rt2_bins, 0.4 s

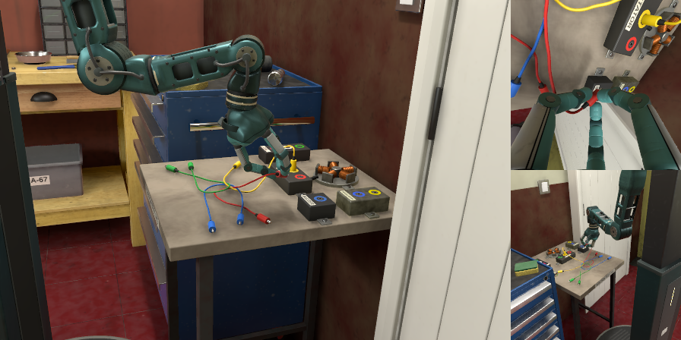R 480 -24 892, 56 6 -82, 82 3 57, 11, tips 0 -15 152, 10 6 150, -14 8 152. Base. Camera 338 -949 1246, 9 93 -36, 100 -9 3

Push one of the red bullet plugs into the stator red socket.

0 128 130 131 94 139 175 255 128 128 128 128 128 128 128 128 128 128 128 128
